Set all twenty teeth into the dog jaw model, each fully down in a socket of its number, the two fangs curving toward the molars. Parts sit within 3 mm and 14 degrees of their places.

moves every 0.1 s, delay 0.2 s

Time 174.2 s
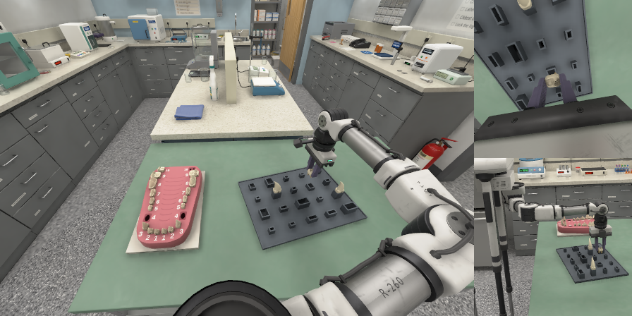C541 R567624374501600501482499598027e582569283 E497542

R433494508500529500500e486491525
R432497508500529500500e484493527
R432499508500529501500e481493530
R432500508500529501500e479493530
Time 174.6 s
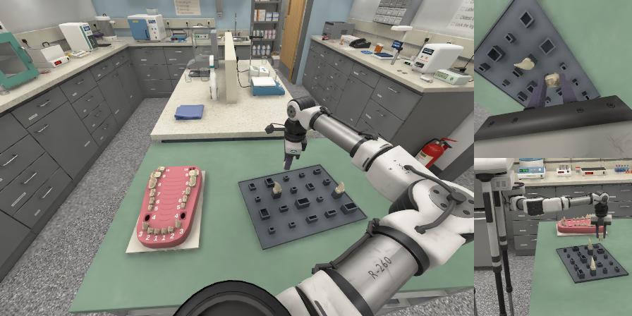C541 R541618377501600501521499598027e577563291 E497542

R433501508500529501500e475494533
R432500508500529501500e471495535
R433500508500529501500e468493534
R433500508500529500500e464493534
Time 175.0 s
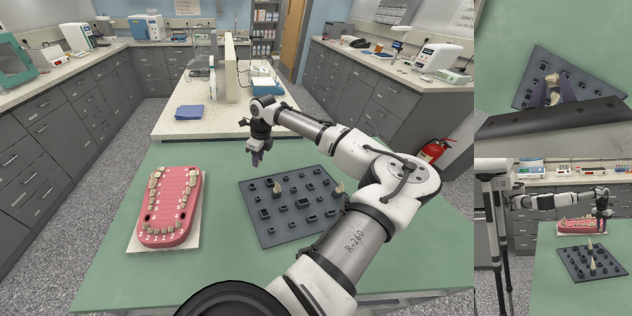C541 R513618380501600501557499582027e568560303 E497542

R433500508500529500500e460494534
R432500508500529501500e458496532
R433501508500529501500e456498530
R433502508500529500500e451498529
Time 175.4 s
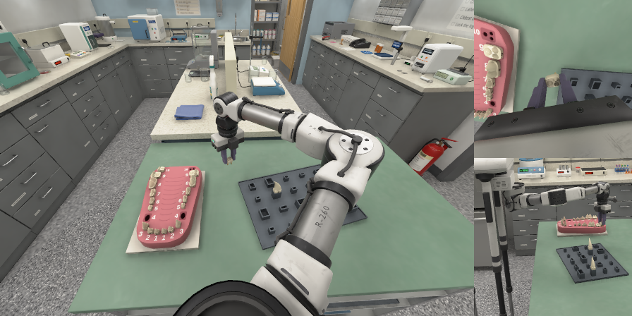C541 R482618383500600500588500548027e549557320 E497542

R436505508500526500500e451501526
R442509507501521500500e455504521
R457514505501513501500e467508515
R473517503500506501500
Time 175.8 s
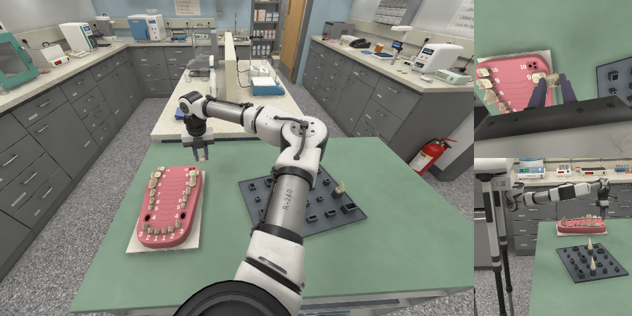C541 R459620385500600500599500517027e533557329 E497542

R488516502500502501500
R496513501
R500507500
hold
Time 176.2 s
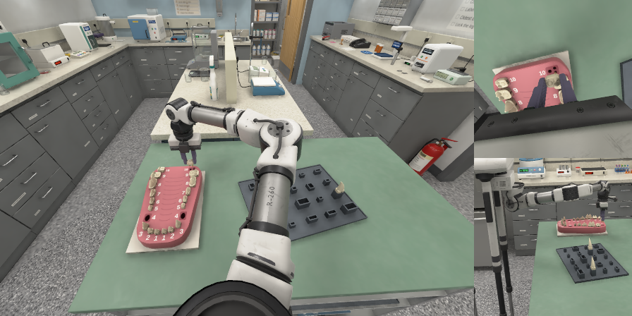C541 R448626386500600500600500508027e523560333 E497542

hold
R500500500
R500501500
R500506501500500499500
R500512502
R499515501
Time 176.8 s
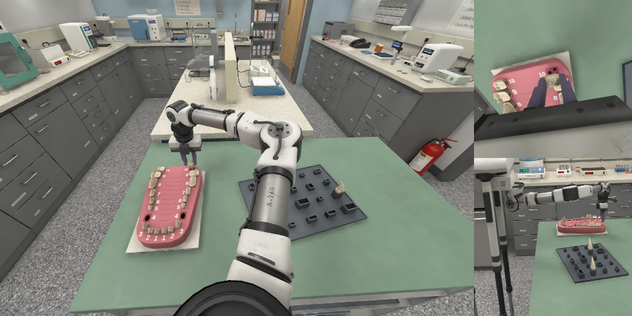C541 R448628386500600500600500508027e523562334 E497542

R499515500
R500512500
R500510500
R500507500
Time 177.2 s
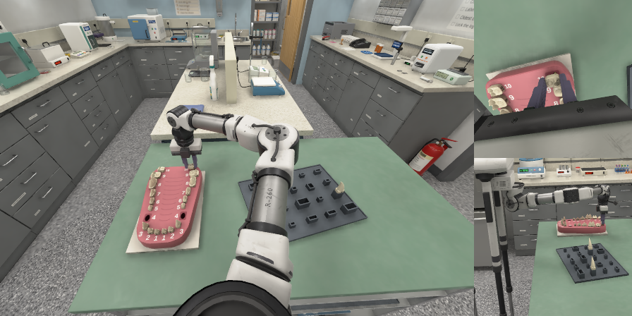C541 R448633386500600500600499508027e522564334 E497542

R500503500e499498500
hold
hold
R500503500500500500510
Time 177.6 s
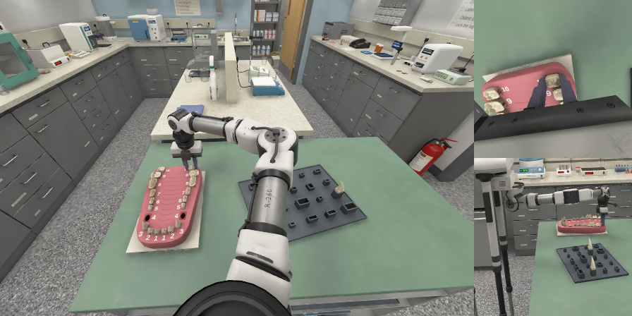C541 R448635387500600500600500508027e522565335 E497542

R500503500500500500508
hold
hold
hold
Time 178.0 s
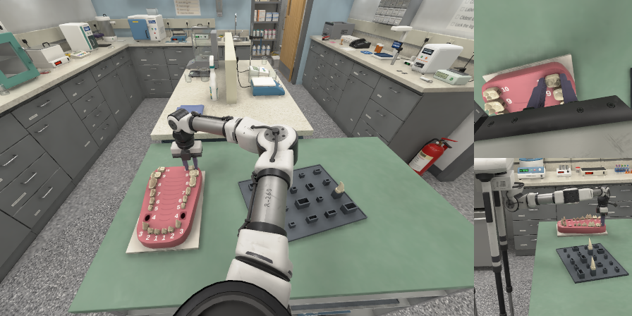C541 R448635386501600500600499508035e522565335 E497542

hold
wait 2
R500489500
R502477500500499500500
R508462499500497500500
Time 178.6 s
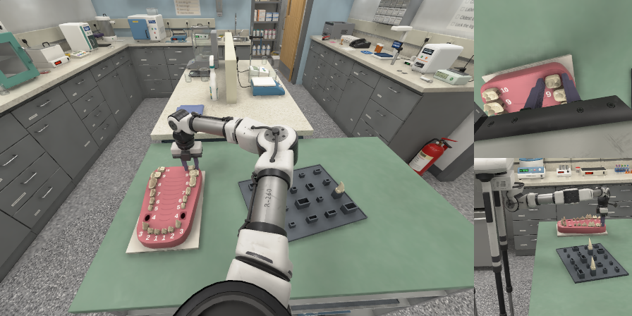C541 R448635386501600500600499508035e522565335 E497542

R519456497500494500500e517476489
R538459494500487500500e531476483
R554468491500480500500e544483477
R565481488500476500500e551492473
